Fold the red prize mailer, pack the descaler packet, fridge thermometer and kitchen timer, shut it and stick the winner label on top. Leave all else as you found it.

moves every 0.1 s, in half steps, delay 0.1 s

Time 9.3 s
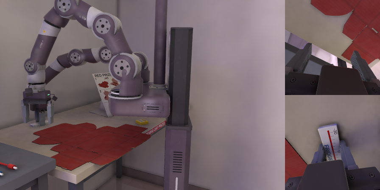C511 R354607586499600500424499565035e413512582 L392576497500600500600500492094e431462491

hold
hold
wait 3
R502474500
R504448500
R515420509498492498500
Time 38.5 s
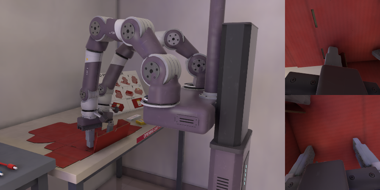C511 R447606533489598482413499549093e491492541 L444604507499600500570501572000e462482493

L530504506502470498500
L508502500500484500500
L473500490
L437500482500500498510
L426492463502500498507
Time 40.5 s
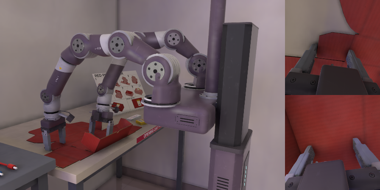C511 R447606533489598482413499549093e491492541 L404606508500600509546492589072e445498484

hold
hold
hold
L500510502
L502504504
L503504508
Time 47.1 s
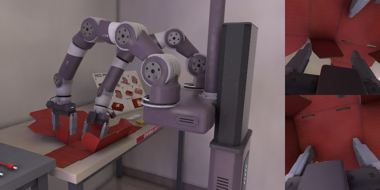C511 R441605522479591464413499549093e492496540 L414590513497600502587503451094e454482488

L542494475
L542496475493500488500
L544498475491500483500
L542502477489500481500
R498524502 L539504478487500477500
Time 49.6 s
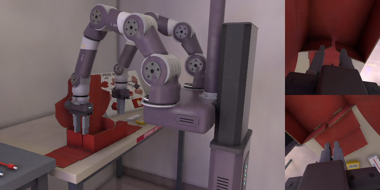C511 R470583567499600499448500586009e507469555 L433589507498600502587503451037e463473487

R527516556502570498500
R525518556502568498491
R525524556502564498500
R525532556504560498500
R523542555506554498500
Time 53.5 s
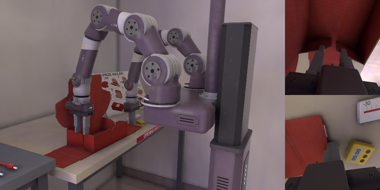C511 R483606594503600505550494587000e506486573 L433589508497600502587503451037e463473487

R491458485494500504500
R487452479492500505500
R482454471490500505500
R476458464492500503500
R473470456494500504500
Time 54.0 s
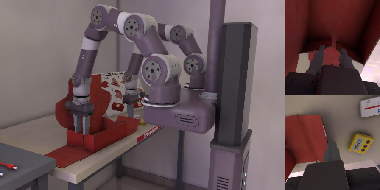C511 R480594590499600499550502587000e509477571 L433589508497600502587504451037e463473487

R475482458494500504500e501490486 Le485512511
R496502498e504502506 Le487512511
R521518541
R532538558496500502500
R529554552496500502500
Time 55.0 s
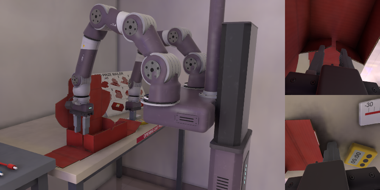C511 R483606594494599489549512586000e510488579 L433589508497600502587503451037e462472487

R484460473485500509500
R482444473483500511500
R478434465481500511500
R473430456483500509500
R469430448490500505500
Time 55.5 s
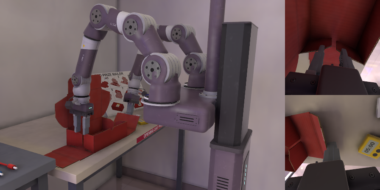C511 R478593586485596475548529583000e513480577 L433589508497600502587504451038e462472487

R466434442494500502500
R462442438 L506524492496500496497
R456456431498500502500
R456470429496500502500
R471484454
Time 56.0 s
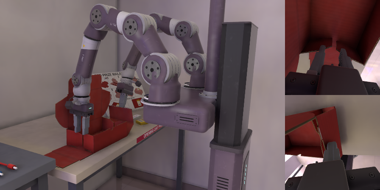C511 R468577569483595472547532582000e514468565 L433589508496600502587505451036e463472488

hold
L512524493
hold
R493502490
R494506494
R498508500498500502500
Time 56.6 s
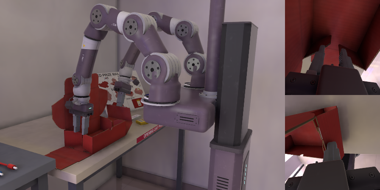C511 R467576566484594471547533582000e513467562 L432589508494600502587506452036e463472487

R500508504
R502508506500500500500
R502506508 L511522491498502494500
R502504508500498500500 L511520491500504496500
L509518491502508500500
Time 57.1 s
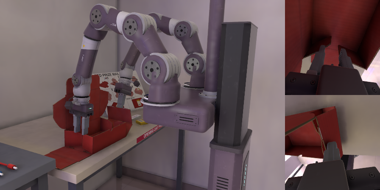C511 R468578568484594471546533582000e512468563 L432590508494600503586506450035e463472487

L507518490502512504500
R500500500 L505516490504512506503
L505514490506512506503
L505514490504510504500
L507512490502506500500
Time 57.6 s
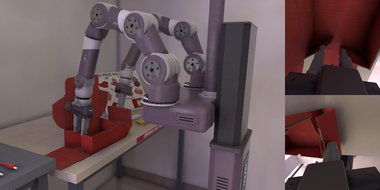C511 R468578569484594471546533583000e513469564 L432590508486599509580516442035e464471486

L507512490500504498500
L506512492
hold
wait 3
R498498494
R495498490
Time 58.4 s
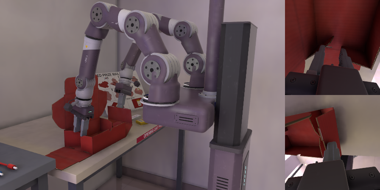C511 R468578569484594471546533583000e513469564 L432590507485598511578519440036e464471485

R495498488
R495496488
R495496488
R495496488
R495496488498500502500
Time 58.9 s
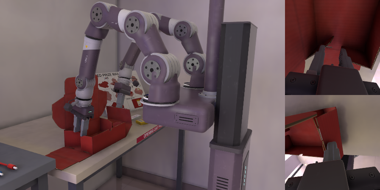C511 R466578567484594471546533583000e512468562 L432590507485598511578519440036e464471485

R495496488
R495498488
R495498488
R495496490
R495496490
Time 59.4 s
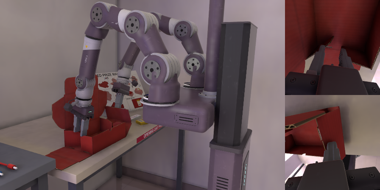C511 R465577564484594470545534582000e512468561 L432590507485598511578519440036e464471485

R495496488
R495496490
R496498494
hold
R500500498
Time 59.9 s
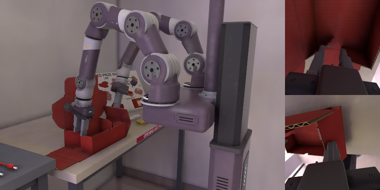C511 R464576562484594470545534582000e511467560 L432590507485598511577519440036e464471485

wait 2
L506510494496498494500
L506510494495498492500
L506508494495500490500
L506508494497500492500
hold
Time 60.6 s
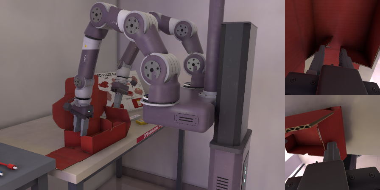C511 R464576562483594470545534582000e511467560 L432590507488599509578515439036e463471485

L504508496498498496500
hold
hold
R488504473494502504526
R479510453488502507540
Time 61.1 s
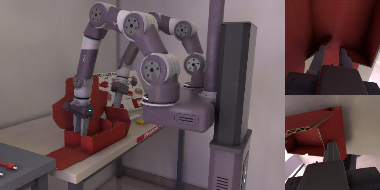C511 R464576562483594470545534582000e511467560 L432590507490599508579513440036e463471485

R490526463490500507540
R505542482494498504540
R516550495496500502540
R518548497500500500504
R515534485504500498500
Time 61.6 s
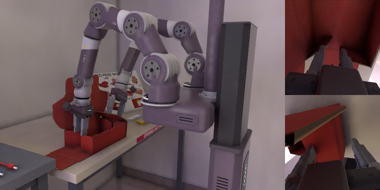C511 R462584555479591463544543579087e508474560 L432590507490599508579513440036e463471485

R508516472506500496500
R503506478
R503502490502498498500
hold
hold
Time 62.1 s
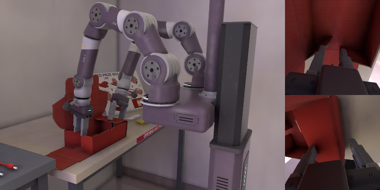C511 R464589551481592466545540580080e507476558 L432590507490599509579513440036e463471485

R499502482509498491489
R498504464517496481483
R500510464518496475500
R505518476516496473492
R513530491509496477500
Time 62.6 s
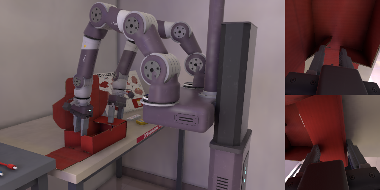C511 R464590545493596474547526584064e502475551 L432590507490599508579513440036e463471485

R518538497501496478486 L504510496
R518538503497496480500
R518538503495498482489 L506506496498498496500
R516524505499498480500 L510488493493488490500
R514514505502498474490 L513470483489474485500
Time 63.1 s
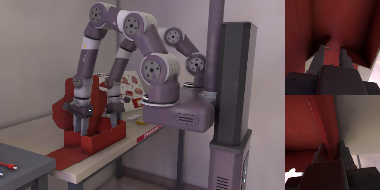C511 R468599545514596477548514586031e494484551 L432590507490599508579513440037e463471485

R512506507504498474500 L503460458491456485500
R512508507503498478490 L488464431493440490480
R512510505505500482500 L477480422496432494500
R510510505505500486495 L472492430498432498500
R508510504 L485498457498458498500
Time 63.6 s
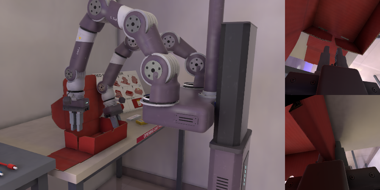C511 R470601547534592480549501587016e489491550 L431582494499600501598501480017e463465478

L497498486498486500500
R506510502500500498500 L500498500
R506510502500500498496
R506510502500502498508
R504510502500502498490
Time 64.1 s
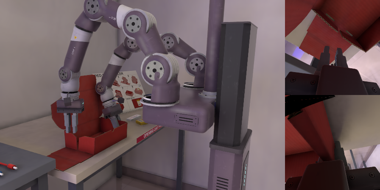C511 R470601547537591481548499588014e488493550 L428582488500600500600500499017e461466475

R504510502502500498509
R504508502502500500500 L502498502
L502498504
hold
hold
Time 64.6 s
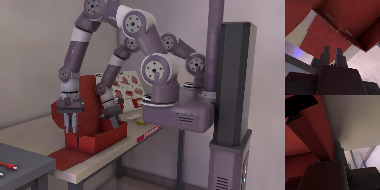C511 R470602547537591481548499588014e488493550 L428582489500600500600500499017e461466475

R502498500500500500500
hold
hold
hold
hold
R506504502500502500497 L491506481500468500497
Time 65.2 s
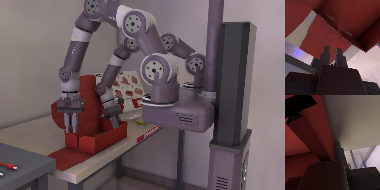C511 R471602547537591481548499588014e488493550 L428582489500600500600500499017e461465475

R510512503 L480514463500438500500
R510516503502500498497 L477518458500430500497
R510522501 L474520460498430500500
R508526500 L472524462498432502497
R510528501 L472532464496436504500
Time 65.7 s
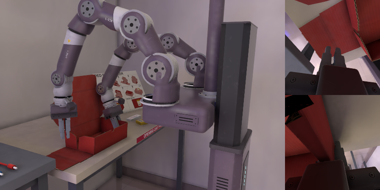C511 R471603548536591481549499587014e488493551 L423586480500600500588500548011e456469470

R510528501 L472542466496442504497
R512528499498502492500 L472548468496450506500
R512528499 L476540474494462506500
L483526485496476504500
L490514493498488502500
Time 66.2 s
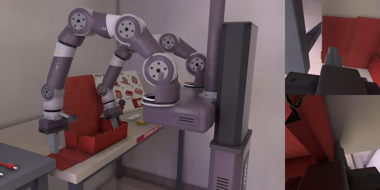C511 R470604548533593483548499588014e488494551 L416597470498600497552504585000e449479466

hold
hold
hold
hold
hold
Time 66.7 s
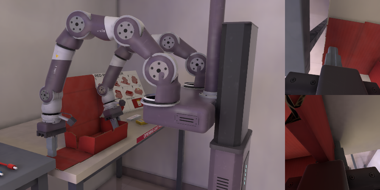C511 R470604548533593483548499588014e488494550 L415599469497600496548505588000e448481466

L498498504
hold
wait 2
R514510499495502488490
R514498499
R514490497
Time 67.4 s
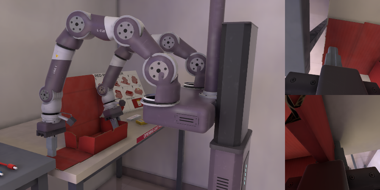C511 R470604548533593483548499588013e488494550 L414599469497600496548505588000e448481466

R514490501
R519492517
R524496534 L504500500
R526498538 L506512500
R522500535 L508524498
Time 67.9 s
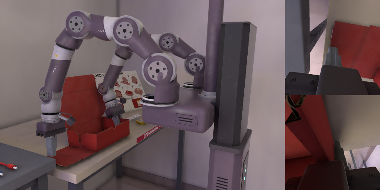C511 R474602552537591480549499587013e489493554 L414599469497600496548505588000e448481466

R513504521 L510526497
R506508506 L510522497
R504510500 L506516498
R506512498 L504514500
L502512502
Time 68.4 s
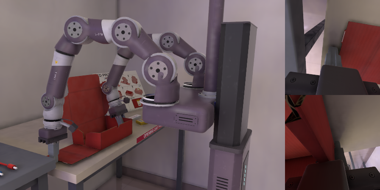C511 R476603556535592481549499587013e491492557 L416605469498600496548505588000e446485466

L500510502
hold
R504506498498500492500
hold
hold
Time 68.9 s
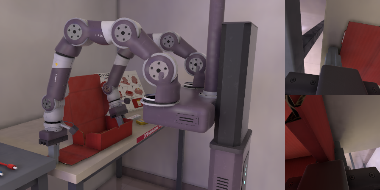C511 R476604556534592482549499587013e491492557 L416607469497600496548505588000e446487466

L506502506
L509500513500502500500
L509500513
L507498508
L506494506
L506486506
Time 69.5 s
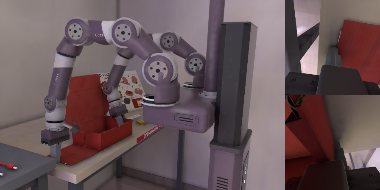C511 R476604557534592482549499587013e491492557 L417607471497600496549505587000e446486467

L505476508502500498500
L507466510504500496500
L509458515506500496500
L513454519508500495500
L516454527508500495500
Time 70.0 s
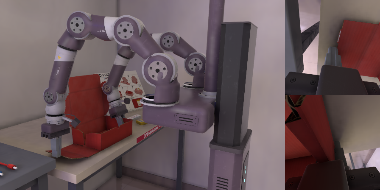C511 R476604557534592482549499587013e491492557 L418599472498600498548503587000e449480467

L522458535508500495500
L527468544506500494500
L526482540506500496500
L504500500
L477516456
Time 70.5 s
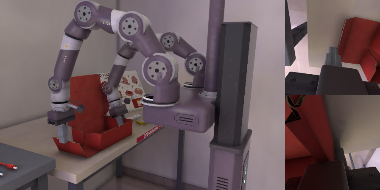C511 R476604557534592482549499587013e491492557 L423590481501600504548496587000e454472470

L466536440502500498500
L471554446504500496500
L484562469504500498500
R506506498 L497560492504500498500
L509534511506500496500
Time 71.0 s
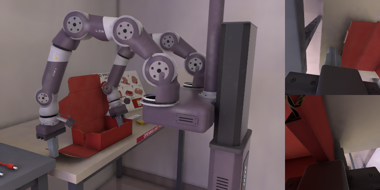C511 R476604557534592482549499587013e491492557 L416601469504600507548492587000e446483461

L515502523510500497500
L514474527514500495500
L514458525516500493500
L516444529517500491500
L520436535517500489500
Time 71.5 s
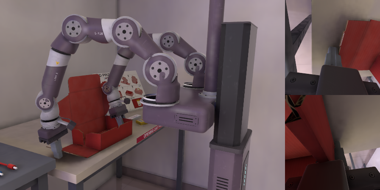C511 R476604557534592482549499587013e491492557 L419601474509598517548481586000e446484460

L523430544515500491500
L529428550510500493500
L534432558506500496500
L536440564
L540456571502500496500
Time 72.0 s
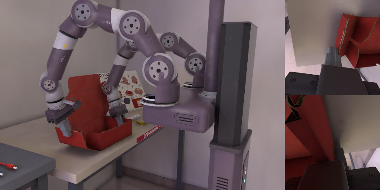C511 R476604557534592482549499587013e491492557 L426583487515595528546468583000e455471464

L540470571504500496500
L527484546
hold
hold
hold
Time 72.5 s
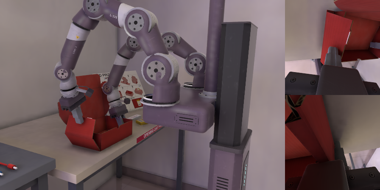C511 R476604557534592482549499587013e491492557 L434575500516594529546467582000e461465470

hold
hold
L516502525506500496526
L529508544512500493540
L524526530510500495540
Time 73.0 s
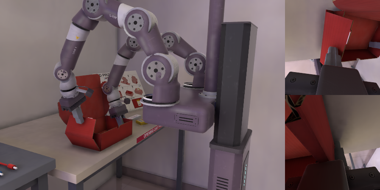C511 R476604557534592482549499587013e491492557 L435576502517593532545464582000e461465471

L516542505506500496540
L511550489504500498540
L513550485
L520534495496500502500
L529516510490500505489
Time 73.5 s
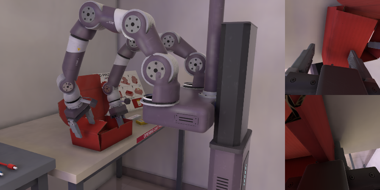C511 R476604557533593482549499587013e491492557 L439586504521590537544457579081e457473472

L537508518482502507500
L537506520476504505488
R506504496 L529510516470506502500
L522518505468506500492
L514530495474504494500
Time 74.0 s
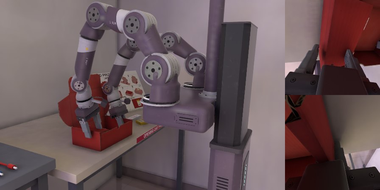C511 R476604557534593482548499587013e491492557 L447590509518596520547474585063e461472483

L511538487481504491487
L507538482485504489500
L509540483487502485488
L505526484483502487500
L507518486477502489490
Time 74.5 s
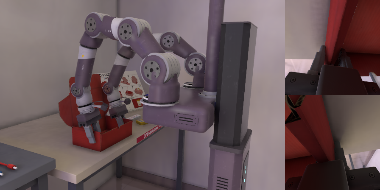C511 R476604557533593482548499588013e491492557 L449598505526596500548487587031e457480490

L501508486477502491500
L501508488479502491490
L501510486482502493500
L501510490486502497495
L500510492492500498500
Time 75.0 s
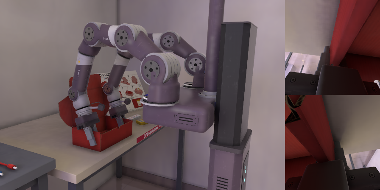C511 R476604557533593483548499587013e491492556 L449601503535592481549499587016e455487494

hold
L500510494498500500508
hold
hold
hold
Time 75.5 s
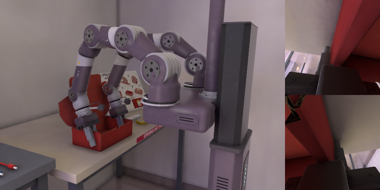C511 R476604557533593483549499587013e491492556 L449601502535591479548502588015e455489495

hold
hold
hold
L502510494500500498507
L502514494
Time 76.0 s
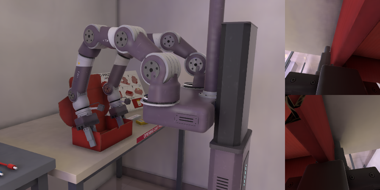C511 R476604557533593483549499587013e491492556 L449601502536591478548502588014e455489495

L500518494
L500522494
L502524492
L502526492
L504526492
